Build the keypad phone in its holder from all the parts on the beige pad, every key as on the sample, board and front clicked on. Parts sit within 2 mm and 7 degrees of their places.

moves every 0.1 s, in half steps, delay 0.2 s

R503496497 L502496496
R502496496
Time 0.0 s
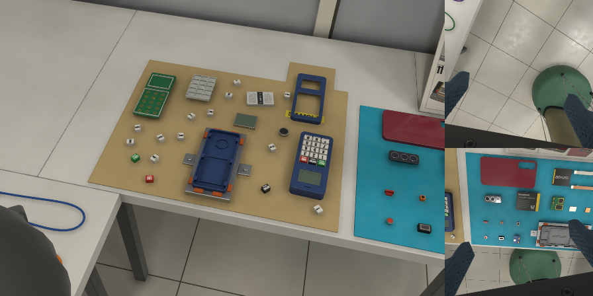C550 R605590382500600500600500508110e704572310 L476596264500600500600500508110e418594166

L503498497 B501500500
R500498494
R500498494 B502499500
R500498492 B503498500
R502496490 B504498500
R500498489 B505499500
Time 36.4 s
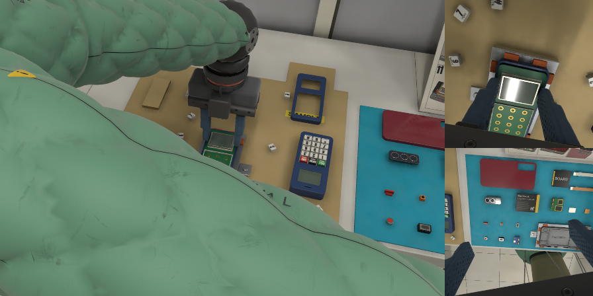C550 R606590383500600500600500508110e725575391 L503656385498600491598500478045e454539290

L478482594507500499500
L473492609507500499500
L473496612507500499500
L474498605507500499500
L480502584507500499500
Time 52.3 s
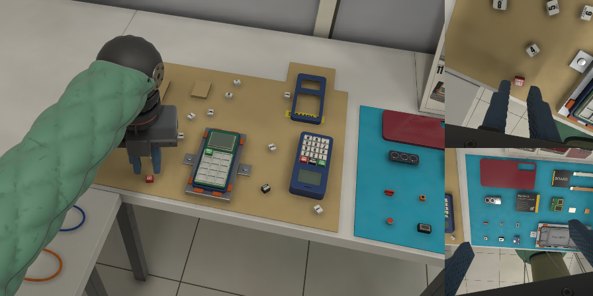C550 R606590383500600500600500508110e725575391 L471656368500600500600500504021e441591245

L502520493
L500518494
L500512494
L502506493
hold
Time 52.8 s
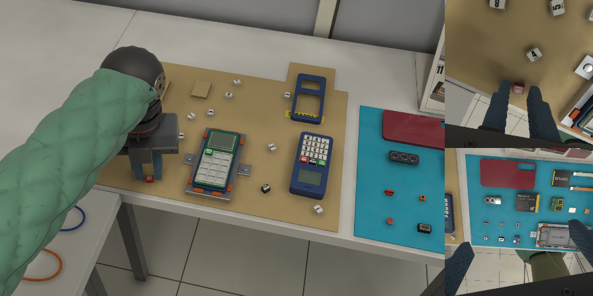C550 R606590383500600500600500508110e725575391 L471661368500600500600500505021e441588246

L502496493500500500490
hold
hold
hold
L499494493
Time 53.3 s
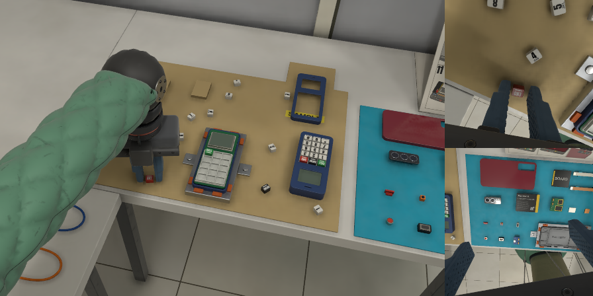C550 R606590383500600500600500508110e725575391 L472662368500600500600500505012e441585247

L499482493
L502468493500504500500
L510454493500524500500
L519448497500548500500
L524456500500570500500
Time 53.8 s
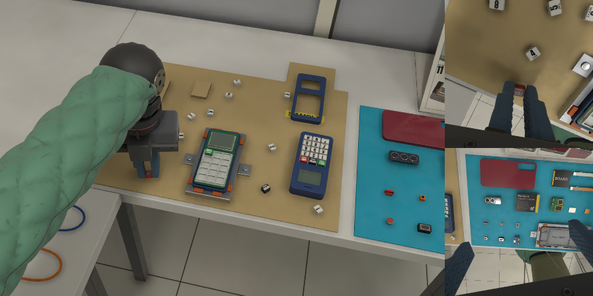C550 R606590383500600500600500508110e725575391 L472658368500600500600500502013e441588246

L528468504501586501500
L532478503500592500500
L532484503500594500500
L532488503500594500500
L532492503500594500500
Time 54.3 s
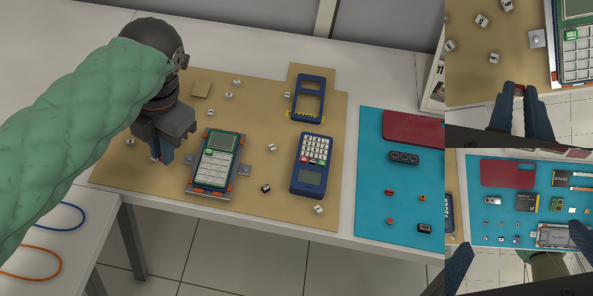C550 R606590383500600500600500508110e725575391 L479650370500600500576500435013e441576250

L532494506500594500500
L534496504501596499500
L534496504500596500500
L531496504500594500500
L532494506500594500500
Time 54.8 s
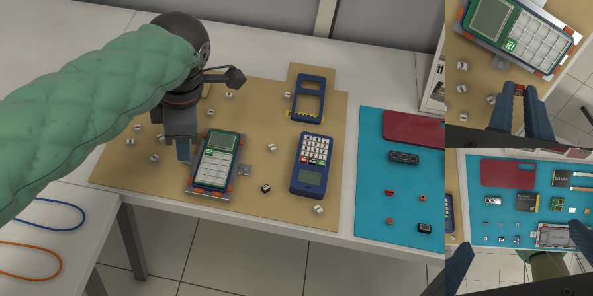C550 R606590383500600500600500508110e725575391 L487650372500600500499500400013e443561257

L534496504500596500500
L534496504501596499500
L534496504501596499500e510480537
L534496504500594500500e511480541
L532496506500590500500
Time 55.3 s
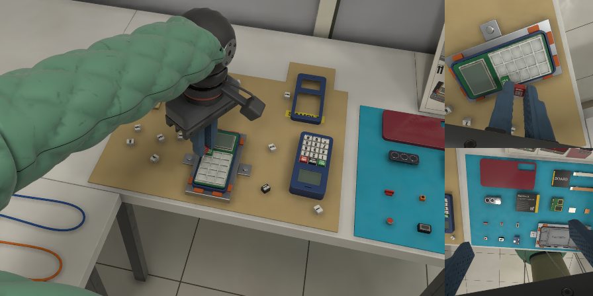C550 R606590383500600500600500508110e725575391 L496650374500600500422500437013e445553265

L530498505500582500500
L525500504500574500500
L521504502500560500500
L517508501501544499500
L509512498501524499500
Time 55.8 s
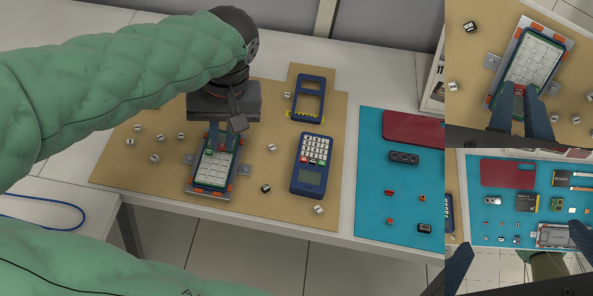C550 R606590383500600500600500508110e725575391 L503650376500600500400500507013e447549271

L503512497
L500508497
hold
L503496497
hold
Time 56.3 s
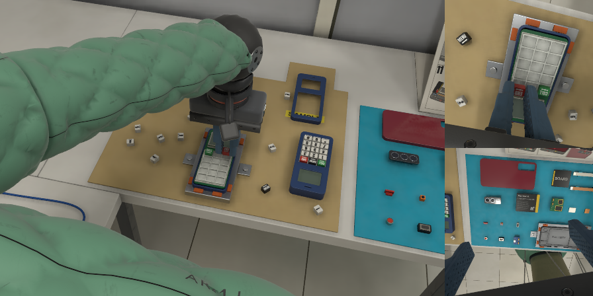C550 R606590383500600500600500508110e725575391 L504654376500600500402500522013e447549274

hold
L500498497
L502500496499502501500
L502504496
L503506497
L501506499
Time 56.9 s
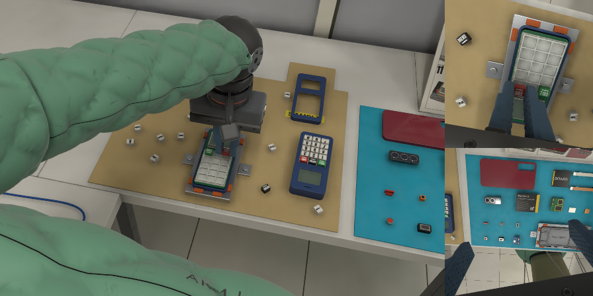C550 R606590383500600500600500508110e725575391 L504654376500600500403500522013e447548274

L500504497
hold
L502500496
hold
hold
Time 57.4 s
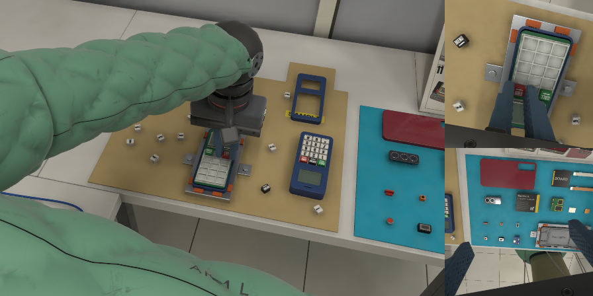C550 R606590383500600500600500508110e725575391 L504656376500600500403500523013e448548275

L501496499500500500504
hold
hold
hold
L502494496
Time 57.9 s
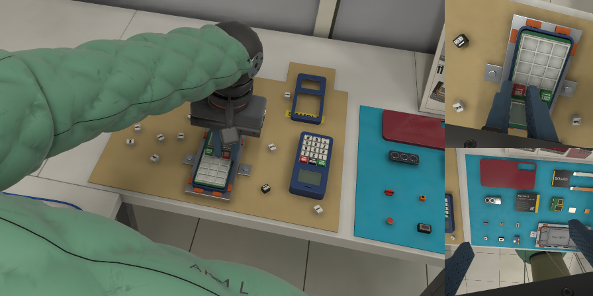C550 R606590383500600500600500508110e725575391 L505656376500600500403500523017e448548276

L503484497
L504472496500494500500
L516470488501472501500
L531478480501448501504e503494506
L542488472500428500500e504490510
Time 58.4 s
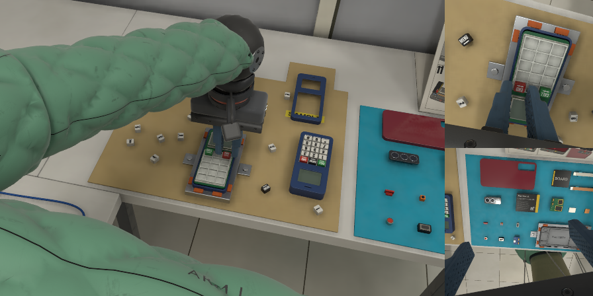C550 R606590383500600500600500508110e725575391 L505653375500600500402500519017e448548274

L547494468500418500500e508486517
L548494467500414500500
L549496468500414500500
L549496468500414500500
L551498467500412500500
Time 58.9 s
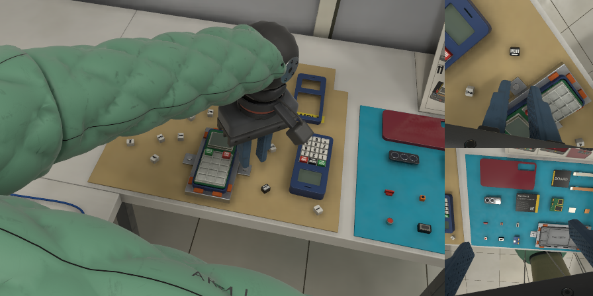C550 R606590383500600500600500508110e725575391 L516651368500600500412500452021e448546274

L548498467500412500500e509486524
L550496465500412500500
L548496467500414500500
L549496468500414500500
L548500469501416499500
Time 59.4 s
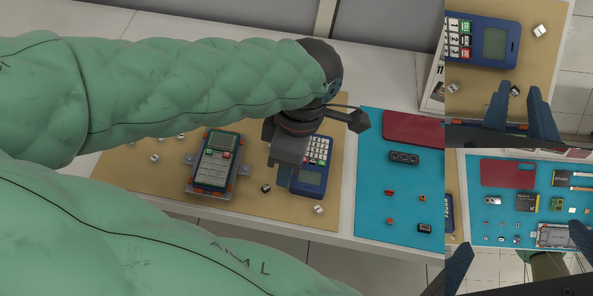C550 R606590383500600500600500508110e725575391 L529651360499600500474500403021e450541277

L544502471501424499500e512492530
L536510475499436499500e510496534
L528516480499450499500e511498536
L516518488500472500500e509500530
L510516493500488500500
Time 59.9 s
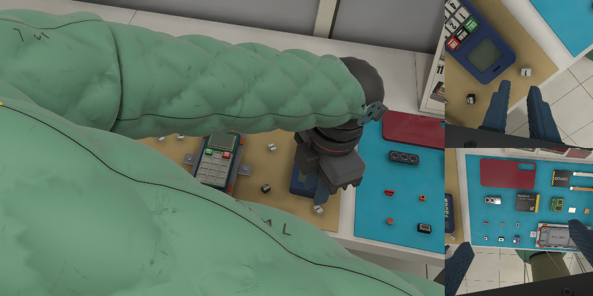C550 R606590383500600500600500508110e725575391 L540653353500600500541500409021e453537284

L504508496500496500500
hold
hold
L501496499
L501498499
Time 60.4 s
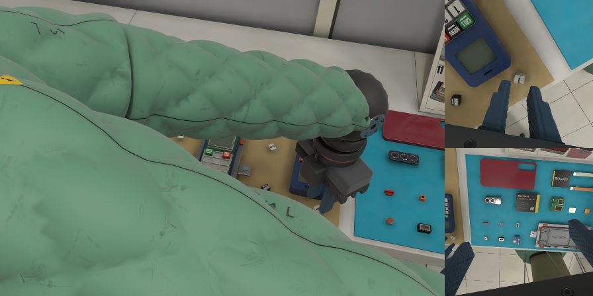C550 R606590383500600500600500508110e725575391 L541656352500600500549500413021e454538287

L501508499
L501516499
L501520499
L501518499
L503514497
L503506497
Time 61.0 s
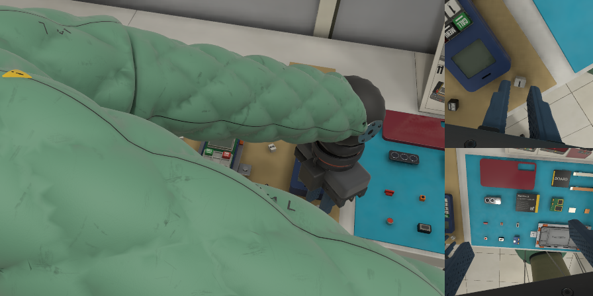C550 R606590383500600500600500508110e725575391 L541660352500600500549500413021e454538289

L501500499
L501498499
hold
L501498499500500500490
hold
hold
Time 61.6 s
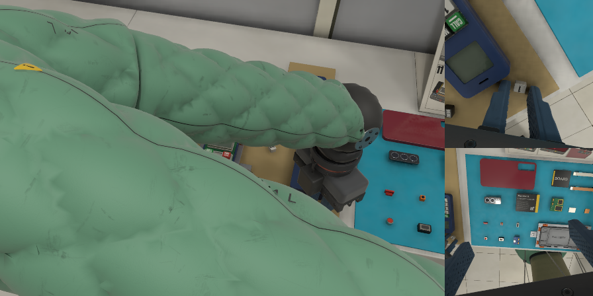C550 R606590383500600500600500508110e725575391 L542662352500600500549500413021e455539291

hold
L503494497
L503482497
L499470499500504500500
L490452504500518500500
L477442510501534501500e489498461
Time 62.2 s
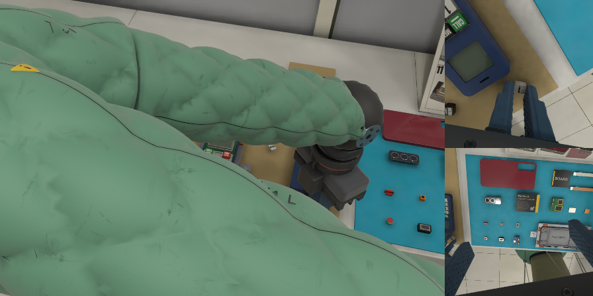C550 R606590383500600500600500508110e725575391 L542660352500600500549500413013e455538290

L464452517501554501500
L451468523500572500500
L447484528500580500500
L445492529500584500500
L447496528500584503500e489524488
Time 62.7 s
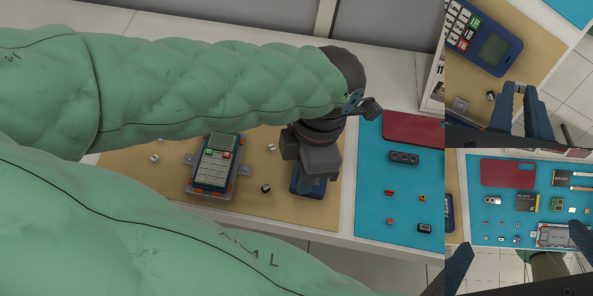C550 R606590383500600500600500508110e725575391 L532650357500600500506500400013e451539278

L445496526500582503500e491522490
L445498526500584500500
L445496526500582500500
L444496527501584501500
L447496528501582501500
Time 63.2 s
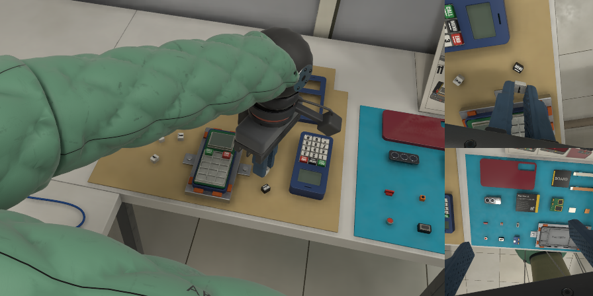C550 R606590383500600500600500508110e725575391 L517650364501600500435500424013e447546271

L448496526501582501500
L448496526501580501500
L452496522500572500500e500510508
L458498520500564500500e501508513
L470504514501548501500e501502513
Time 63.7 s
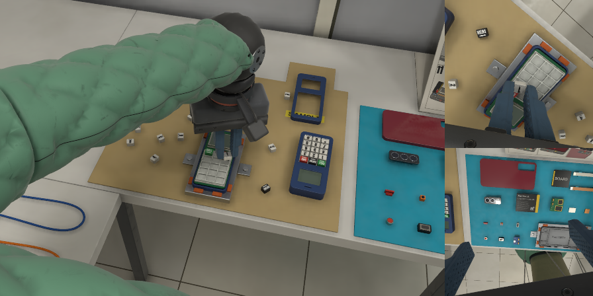C550 R606590383500600500600500508110e725575391 L503650372500600500401500488013e446550268

L478508509501534501500
L487512504500520500500
L497512500
hold
L502500496501500501500
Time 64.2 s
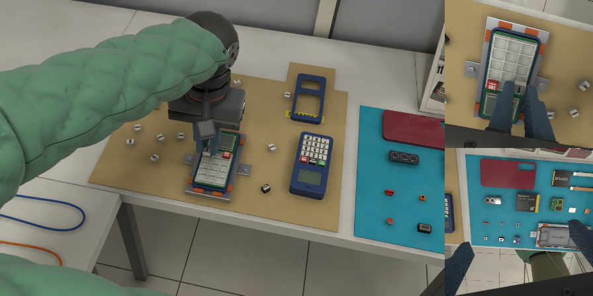C550 R606590383500600500600500508110e725575391 L496652375501600500402501522013e445553267

hold
hold
L501496499
L501498499
L503502497
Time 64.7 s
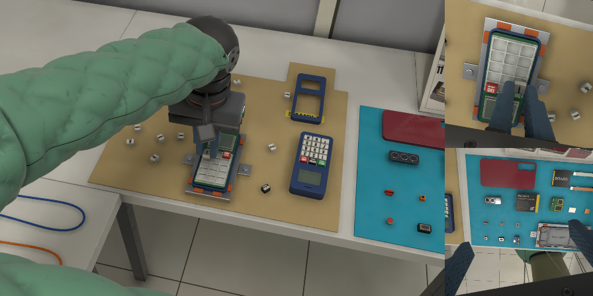C550 R606590383500600500600500508110e725575391 L496653375500600500402500522013e445553268

L503506497
L501506499
L501504499
hold
L502498496
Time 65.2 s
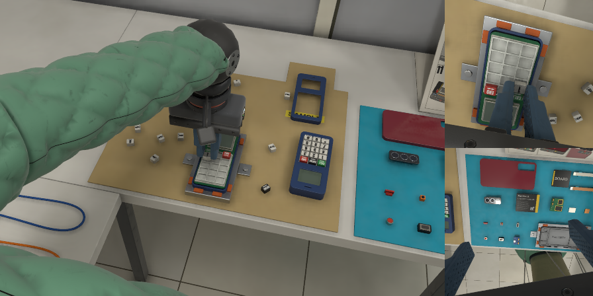C550 R606590383500600500600500508110e725575391 L496655375500600500402500522013e445553269

hold
hold
L502498496499500501504
hold
L502498496500500500500
hold
